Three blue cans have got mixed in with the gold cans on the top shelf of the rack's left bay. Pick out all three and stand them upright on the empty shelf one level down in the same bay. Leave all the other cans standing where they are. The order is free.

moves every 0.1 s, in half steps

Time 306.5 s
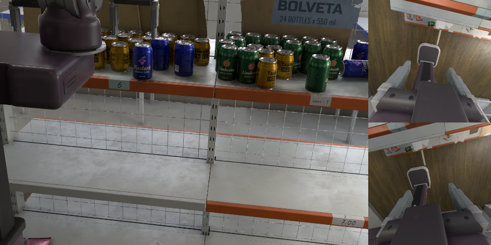C525 R468570535500600499599500487094e453459493 L400578549500600500599500487094e374466514

R498498499 L498498499
R498502499 L497502498
R498510496e500510500 L497510498e500510500
R498520496e500522497 L500520497e498522499
R498530499e498534496 L500530497e500534497
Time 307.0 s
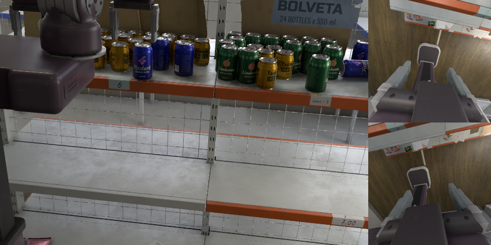C525 R468574535500600499599500487094e453462494 L400581549500600500599500487094e374469514

R498538499e498540499 L498538499e498540499
R497546498e500544503 L497548498e500546503
R498550499e502546507 L498550499e504546505
R500550497e502546507 L498550499e504546505
R500542497e502542501 L500544497e502542501
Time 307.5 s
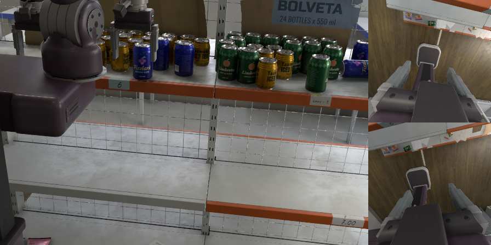C525 R468586535499600499599500487094e454474495 L400593549500600499599500487094e374481515

R497538498e500540500 L500540497e500540500
R497536498e498540499 L498536496e498540499
R498538499e500540500 L497536498e498540499
R498538499e500540497 L498538499e498540499
R500538497e500542497 L498540499e500542500
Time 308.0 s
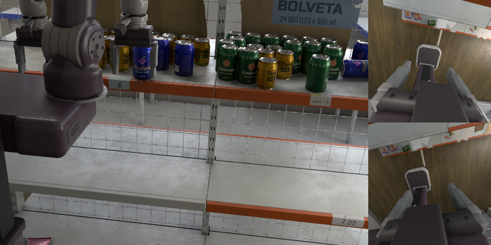C525 R468597535500600499599500487094e453485495 L400604549500600500599500487094e374492515

R500540497e498542499 L498540499e500542500
R498540499e500542500 L498540499e500542500
R497540498e500542500 L500540497e498542499
R497542498e500542500 L498542496e500542500
R498538499e500540500 L498538499e498540499
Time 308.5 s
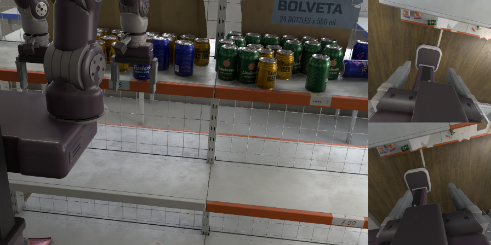C525 R468610535500600499599500487094e453496495 L400617549500600499599500487094e374503515

R498536499e500540497 L498538499e498540499
R500540497e500542497 L498540499e498542499
R500542497e500544500 L498542499e500542500
R500538497e500542497 L498538499e498540499
R498528499e496538492 L500530497e495536494
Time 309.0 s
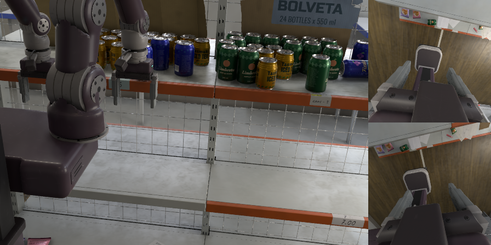C525 R468621535500600499599500487094e453508494 L400628549500600500599500487094e374515515

R497520498e496528492 L498520496e495528494
R497508498e498514496 L497508498e498512496
hold
hold
R500486517506502499490
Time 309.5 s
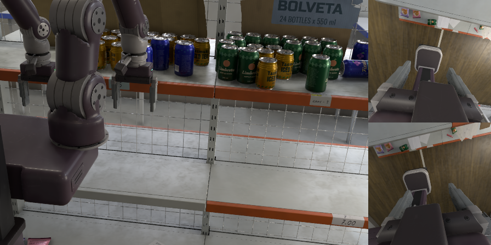C525 R468622535500600499599500488094e453512493 L400630549500600500599500487094e373518514

R498468539512502497500
R498448563522506497500
R499436582529510494500
R500432587532512494500
R498428589535512494500
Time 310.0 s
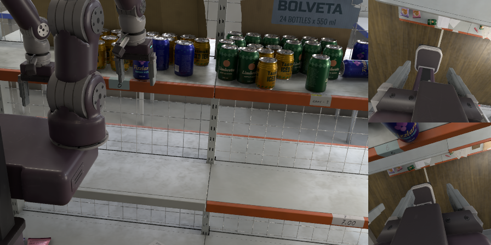C525 R468607555505597523598500479084e450510489 L400630549500600500599500487094e373518514

R498428589538508493500
R498426589538504493500
R500424590536498492500
R498428586533496492500
R497442570525496494500
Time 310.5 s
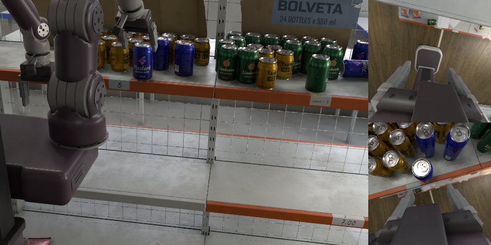C525 R468588579511585551598500478084e448509488 L400630549500600500599500487094e373518514

R497460548516496495500
R498478523510498497500
hold
hold
hold
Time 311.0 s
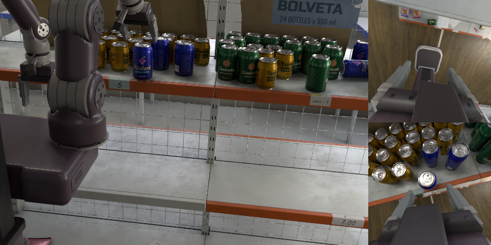C525 R468584584512582556598500479084e448509489 L400630549500600500599500487094e373518514

hold
hold
hold
R498498496
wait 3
R498512509500498500500
R497526520
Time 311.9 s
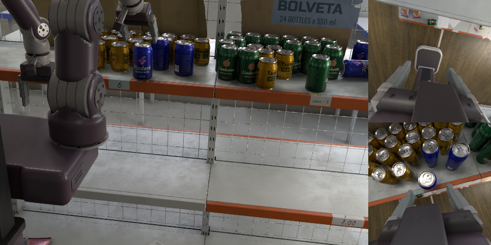C525 R468585584512582556598500480084e448510490 L400630549500600500599500487094e373518514

R498544533500498500500
R500556540
R502550537
R502538527
R504528518
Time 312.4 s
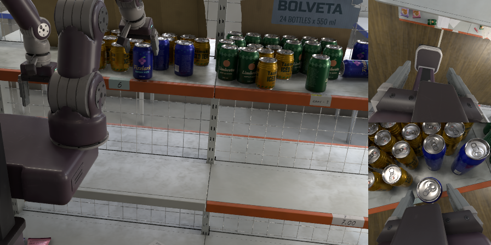C525 R468597594511582556598500481084e451514503 L400630549500600499599500487094e373518514

R503522512
R500512507
hold
hold
R500498497502500501477
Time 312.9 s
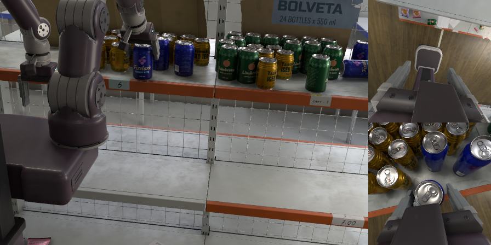C525 R469601596511582556598500481084e451516506 L400630549500600500599500487094e373518514

hold
hold
hold
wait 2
R496480492
R496462482
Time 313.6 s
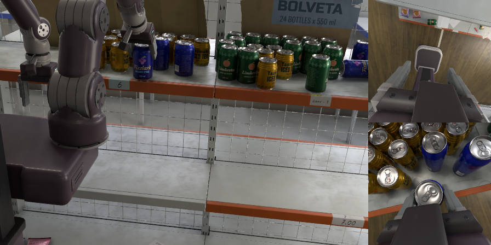C525 R469600596511582556598500481065e451516505 L400630549500600499599500487094e373518514

R492454457
R488464429
R482494411498500499500
R476528412498498499500
R468562433498496499500
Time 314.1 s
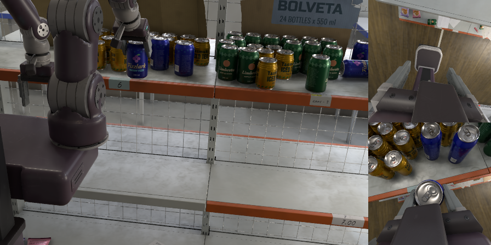C525 R465596578511581557598500481065e448510489 L400630549500600499599500487094e373518514

R463586460499492502500
R460598483499490502500
R462600497500490500500
R459600502500490500500
R459600502500490500500
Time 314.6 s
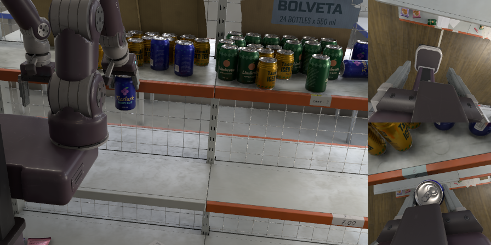C525 R457619573507582557599500488065e448516503 L400630549500600500599500487094e373518514

R460598503500490500500
R462600501502488501500
R462602501502488501500
R462600501502490501500e484580581
R462598501500490500500e481584576
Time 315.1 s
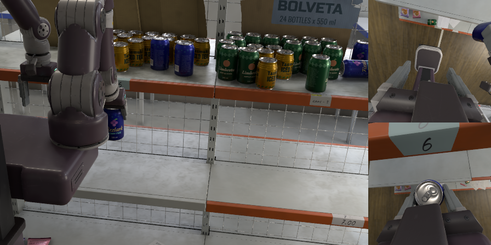C525 R447647574502582557600500498065e446535526 L400630549500600500599500487094e373518514

R460600503500490500500e479592572
R460600503502490501500
R463600502502490501500
R463600502500488500500
R466596509500490500500
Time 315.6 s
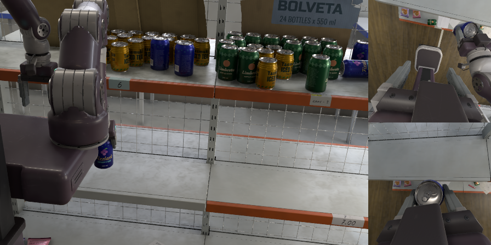C525 R436677576496582557600500508065e439561541 L400630549500600500599500487094e373518514

R469596522500492500500
R476590539502494501500
R484578561
R493562580500500500500
R503544592500504500500
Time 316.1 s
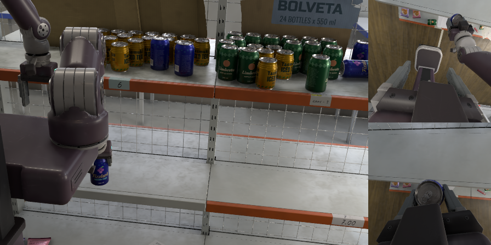C525 R431701589493582557599500512065e436585547 L399630549500600500599500487094e373518514

R510528600500506500500
R515520604500506500500
R515520601
R512532577503504500500
R509544552
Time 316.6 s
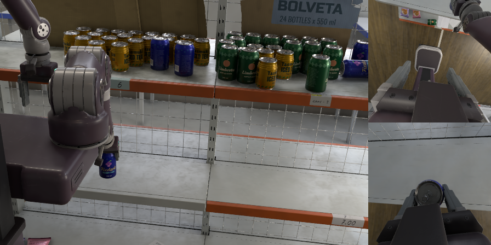C525 R433708613495582557600500508065e439601548 L399630549500600500599500487094e373518514

R504542525
R501530508
R500514500
hold
hold
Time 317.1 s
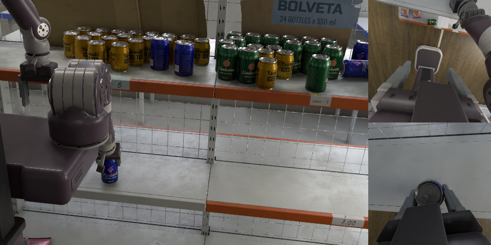C525 R434717617496582558600500507065e440612546 L399630549500600500599500487094e373518514

R500498500
hold
hold
R498502499
R498508499
